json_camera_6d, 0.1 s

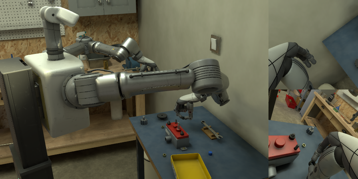R 245 143 1305, -3 92 40, -84 -24 48, 3, tips 17 36 122, 19 63 123, 7 48 69, -11 45 61. L 88 -55 1503, 3 93 37, -96 13 -23, 67, tips 12 -9 134, 26 -92 136, 6 -93 136, -11 -44 71. Base. Camera 692, -4 -93 -37
{"right": {"position": [0.245, 0.143, 1.305], "rotation": [-0.538, 0.322, -0.779, -0.842, -0.240, 0.483], "gripper": 0.003, "thumb": [0.017, 0.036, 0.122], "index": [0.019, 0.063, 0.123], "middle": [0.007, 0.048, 0.069], "ring": [-0.011, 0.045, 0.061]}, "left": {"position": [0.088, -0.055, 1.503], "rotation": [0.264, 0.350, -0.899, -0.964, 0.128, -0.234], "gripper": 0.067, "thumb": [0.012, -0.009, 0.134], "index": [0.026, -0.092, 0.136], "middle": [0.006, -0.093, 0.136], "ring": [-0.011, -0.044, 0.071]}, "base": [0.000, 0.000, 0.000]}

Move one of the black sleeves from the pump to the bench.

{"right": {"position": [0.247, 0.182, 1.321], "rotation": [-0.539, 0.329, -0.775, -0.842, -0.236, 0.485], "gripper": 0.000, "thumb": [0.017, 0.042, 0.120], "index": [0.020, 0.057, 0.121], "middle": [0.007, 0.048, 0.068], "ring": [-0.011, 0.045, 0.061]}, "left": {"position": [0.088, -0.055, 1.503], "rotation": [0.264, 0.351, -0.899, -0.964, 0.128, -0.233], "gripper": 0.067, "thumb": [0.012, -0.009, 0.134], "index": [0.026, -0.092, 0.136], "middle": [0.006, -0.093, 0.136], "ring": [-0.011, -0.044, 0.071]}, "base": [0.000, 0.000, 0.000]}
